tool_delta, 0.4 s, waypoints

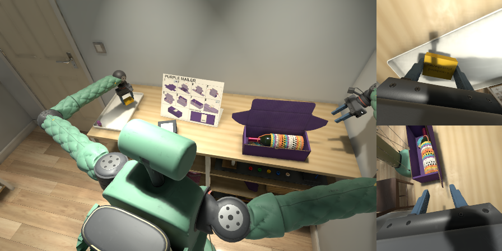R 719 843 788, -57 82 7, 18 3 98, 50. L -515 1007 1204, 0 100 1, -76 0 -65, 69. Base. Camera 1902, -5 74 68, 100 7 0

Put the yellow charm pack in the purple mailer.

R500501500500499498500 L500499486500501499498 B500500500
